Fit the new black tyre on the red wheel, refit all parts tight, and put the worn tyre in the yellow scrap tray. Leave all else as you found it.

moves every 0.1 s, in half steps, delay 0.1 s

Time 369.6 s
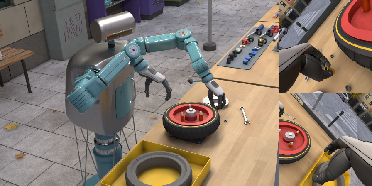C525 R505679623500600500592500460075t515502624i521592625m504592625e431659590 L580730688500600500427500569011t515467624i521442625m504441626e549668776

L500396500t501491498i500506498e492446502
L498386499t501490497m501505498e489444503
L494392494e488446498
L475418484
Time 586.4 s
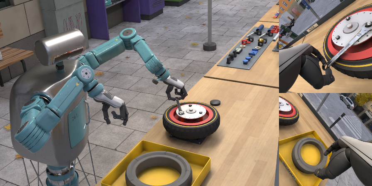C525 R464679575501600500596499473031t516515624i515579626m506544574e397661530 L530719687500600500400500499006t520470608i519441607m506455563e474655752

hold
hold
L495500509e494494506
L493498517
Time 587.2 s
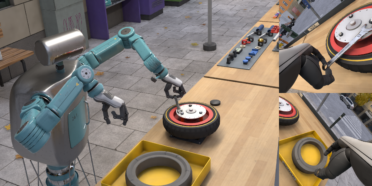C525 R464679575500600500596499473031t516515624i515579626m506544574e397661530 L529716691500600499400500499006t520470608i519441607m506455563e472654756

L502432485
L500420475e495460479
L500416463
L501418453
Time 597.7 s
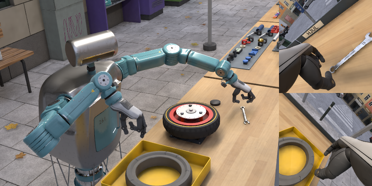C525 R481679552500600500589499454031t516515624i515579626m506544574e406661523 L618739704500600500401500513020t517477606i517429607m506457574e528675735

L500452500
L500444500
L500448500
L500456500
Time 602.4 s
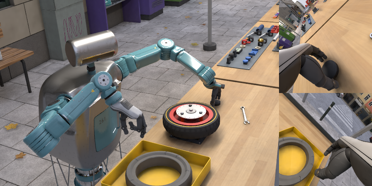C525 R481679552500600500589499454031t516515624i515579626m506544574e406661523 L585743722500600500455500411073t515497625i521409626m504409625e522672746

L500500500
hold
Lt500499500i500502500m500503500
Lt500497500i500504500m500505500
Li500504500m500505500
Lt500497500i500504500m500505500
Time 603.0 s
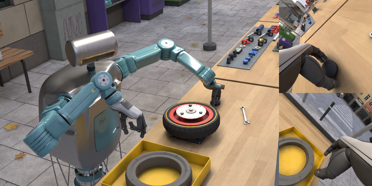C525 R481679552500600500589499454031t516515624i515579626m506544574e406661523 L585743722500600500455500411067t515495625i521412626m504413625e522672746

Lt500497500i500504500m500505500
Lt500497500i500504500m500505500
Lt500497500i500505500m500505500
Lt500497500i500505500m500505500
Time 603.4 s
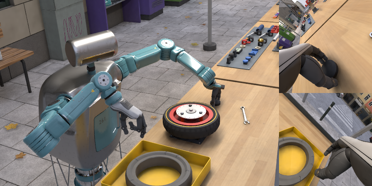C525 R481679552500600500589499454031t516515624i515579626m506544574e406661523 L585743722500600500455500411059t515492625i521417626m504419625e522672746

Lt500497500i500505500m500505500
Lt500496500i500505500m500505500
Li500505500m500505500
Lt500501500i500505500m500499500
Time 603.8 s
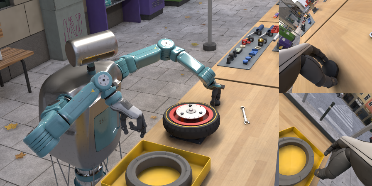C525 R481679552500600500589499454031t516515624i515579626m506544574e406661523 L585743722500600500455500411052t515490625i521423626m504424626e522672746

Lt500495499i500503499m500501499
Lt500488499i500506499m500503499
Lt501482498i500508498m500506498
Li500509499m500505499
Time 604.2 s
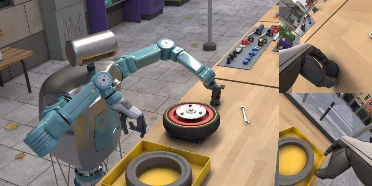C525 R481679552500600500589499454031t516515624i515579626m506544574e406661523 L585743722500600500455500411050t515489624i521424625m504424625e522672746

Lt501483498i499511498m500507499
hold
hold
L500486500
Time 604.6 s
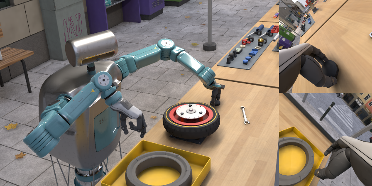C525 R481679552500600500589499454031t516515624i515579626m506544574e406661523 L585743722500600500455500411049t515488624i521424625m504425625e522672746

L500470500
L500446500
L500426500
L500400500e491468509
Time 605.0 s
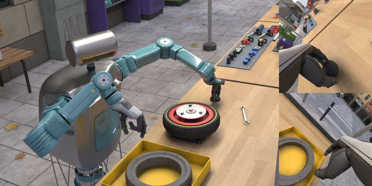C525 R481679552500600500589499454031t516515624i515579626m506544574e406661523 L585732722500600500455500411049t515489624i521424625m504425625e520669748

L500384500e489462503
L499376497e491460500
L496380491500502500500e494460494
L484398471500508500500e499468490
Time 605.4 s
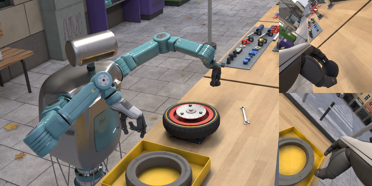C525 R481679552500600500589499454031t516515624i515579626m506544574e406661523 L585707722500600500454500411049t515489624i521424625m504425625e518661748

L469426449502514501500e500472488
L454460422502522501500e503478486
L443484400500528500500e506478481
L438498393499530502500
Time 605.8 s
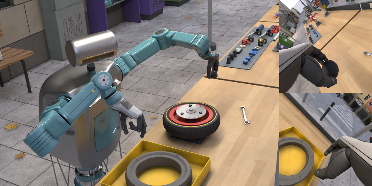C525 R481679552500600500589499454031t516515624i515579626m506544574e406661523 L575696706501600500441501419049t515489624i521424625m504425625e519656745

L437500390499530502500e513472464
L437502387499530502500e513464455
L436502389499530502500e514462446
L436502389499532502500e511456440
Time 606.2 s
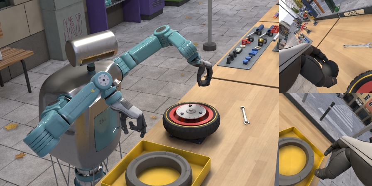C525 R481679552500600500589500454031t516515624i515579626m506544574e406661523 L562696683500600501425501434049t515489624i521424625m504425625e521649736

L437502390499532502500e508454431
L437500394499530502500e507462429
L442504402499526502500e509474430
L457514424497520501500
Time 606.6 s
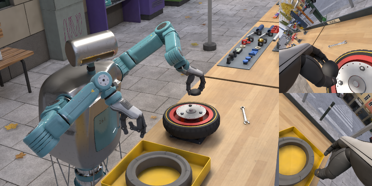C525 R481679552500600500589500454031t516515624i515579626m506544574e406661523 L548697661500600501412500452049t515489624i521424625m504425625e523641721

L471526450497514501500
L486534476500508500500
L496534491
L501522498
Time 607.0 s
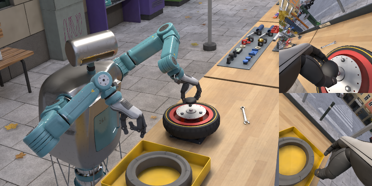C525 R481679552500600500589499454031t516515624i515579626m506544574e406661523 L544703654500600501409500459049t515489624i521424625m504425625e525642715

L502506501
hold
hold
L500510500
L501520498
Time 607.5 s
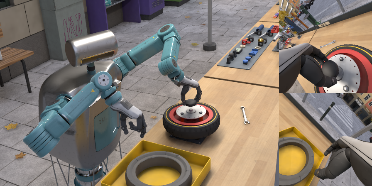C525 R481679552500600500589499454031t516515624i515579626m506544574e406661523 L545704654500600500409500458049t515489624i521424625m504425625e526643714

L501526498
L501526498
L499524497
L500518500
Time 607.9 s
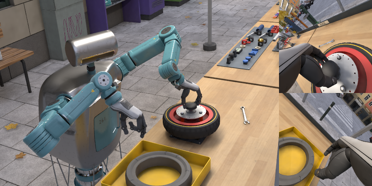C525 R481679552500600500589499454031t516515624i515579626m506544574e406661523 L545709653500600501409500458049t515489624i521424625m504425625e527646713

L500512500498500499500
L500510500
hold
hold
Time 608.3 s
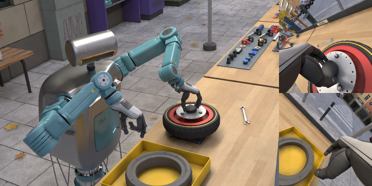C525 R481679552500600500589499454031t516515624i515579626m506544574e406661523 L545712653500600500409500458049t515489624i521424625m504425625e528647713

hold
Lt502470494i500519496m501512496
Lt504454486i499529491m501517494
L500502500t505449482i499533489m501519493e496492498
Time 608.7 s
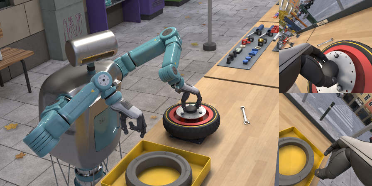C525 R481679552500600500589499454031t516515624i515579626m506544574e406661523 L545712653500600500409500458048t515488624i521425625m504425625e528647713

Lt505448481i499534488m500520493e498496499
hold
L500504500
L500508500
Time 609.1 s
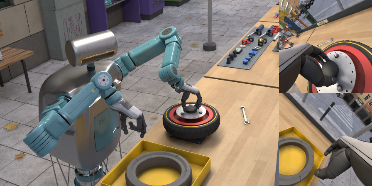C525 R481679552500600500589499454031t516515624i515579626m506544574e406661523 L545712653501600500409500458046t513487624i526426625m504425625e527646713

L500510500
L500514500
L500520500t509448480
L500522500
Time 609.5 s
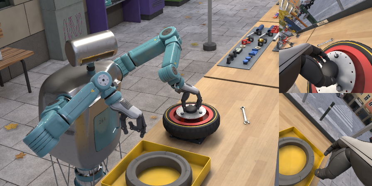C525 R481679552501600500589499454031t516515624i515579626m506544574e406661523 L545712653501600499409501458046t512487624i526427625m504425625e528646713

L499526502t508448480m501519494
L500526500
L500528500
hold
hold
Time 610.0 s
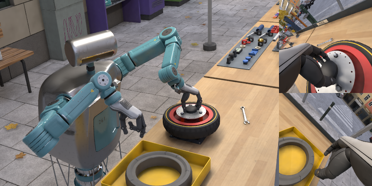C525 R480679552501600500589499454031t516515624i515579626m506544574e406661523 L545713653501600499409501458046t512487624i527427625m504425625e528647713

L499520502
L499514502
L499506502
L499502502
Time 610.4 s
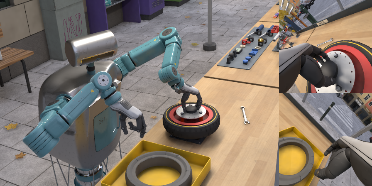C525 R481679552500600500589499454031t516515624i515579626m506544574e406661523 L545713653501600499409500458046t512487624i527427625m505425625e528647713

L500498500
L500496500
L500496500
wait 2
L500498500
L500500500
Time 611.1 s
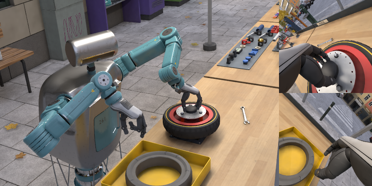C525 R481679552500600500589499454031t516515624i515579626m506544574e406661523 L545712653501600500409500458047t512488624i526427625m505425625e528647713

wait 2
Lt504472494i495516496m500510497
Lt500501500i500501500m500501500
Li501499500m500499500
Lt500501500i501499500m500499500
Lt501500500i501498500m500498500
Lt500501500i500498500m500497500
Lt502505500i498491500m500491500
Lt503508500i496487500m500487500
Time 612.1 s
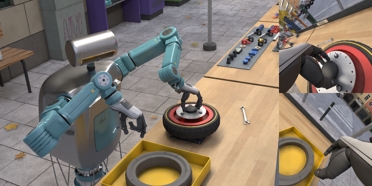C525 R481679552500600500589499454031t516515624i515579626m506544574e406661523 L545712653500600500409500458054t512491624i528423625m505421625e528647713

L500502500i495488500m500489500
Lt502504500m500495500
Lt502504500
Lt502504500i499499500
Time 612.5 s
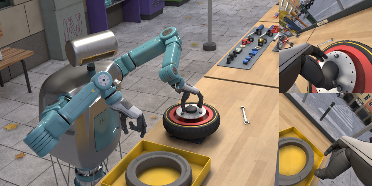C525 R481679552500600500589499454031t516515624i515579626m506544574e406661523 L545712653500600500409500458070t514494624i522410625m505409625e528647713

Lt502505500i499500500
Lt502505500i499500500
Lt502505500
Lt502506500
hold
L498494499
L498482499t502507499
L498466499t501506499e491482504
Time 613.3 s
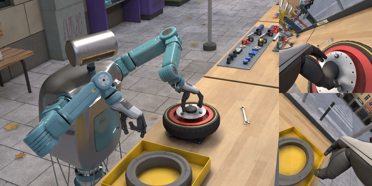C525 R481679552500600500589500454031t516515624i515579626m506544574e406661523 L545711653500600500409500459074t516499625i521410625m505409625e527646714

L500454500t499500500e485472506
L499444502500502500500t499497500
L498438504500504500500t499496500
L498440512502520501500
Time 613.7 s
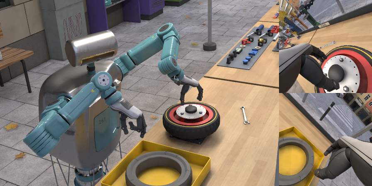C525 R481679552500600500589499454031t516515624i515579626m506544574e406661523 L544699653500600500408500460073t516498624i521410625m505409625e524641716

L495446525502542501500
L491450536500562500500
L491450541500572500500
L490450543500574500500
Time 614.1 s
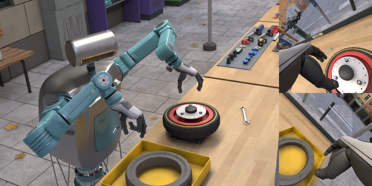C525 R481679552500600500589499454031t516515624i515579626m506544574e406661523 L543688660500600500400500499072t516497624i521410625m505409625e520643734

L491452541500572500500e464540594
L492460535500560500500e468534571
L494472524500542500500e479524543
L498486512502524501500
